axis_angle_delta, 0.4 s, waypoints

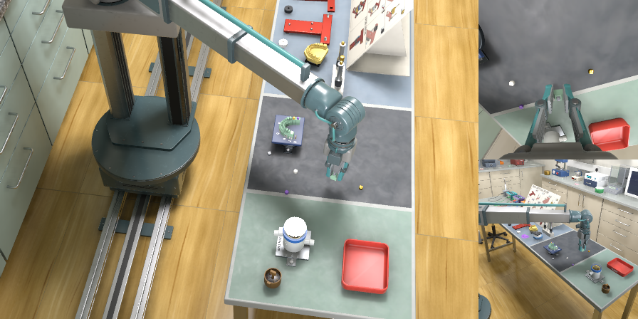R 572 726 918, 0 0 -100, 28 96 0, 17. Base. Camera 1635 642 2367, -59 -10 -80, -15 99 -1

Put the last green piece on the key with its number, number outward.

position: -6.6 -6.0 1.3; rotation: 0.00 0.00 -1.00 43.0; gripper: 1.5
